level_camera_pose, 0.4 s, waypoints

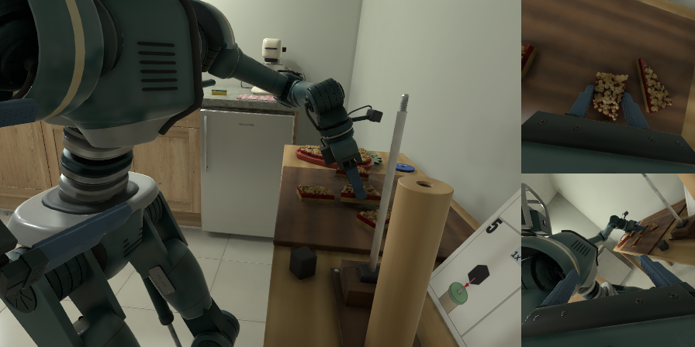R -153 93 257, 43 0 90, 72 60 -34, 110. L 223 265 668, 44 90 -4, -8 0 -100, 51. Base. Camera 314, 2 34 94, 100 -5 0
R462523314543500590572560466110 L556566417544590496492500400051 B500500500

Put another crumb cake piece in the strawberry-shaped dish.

L556561417544590496492500400046
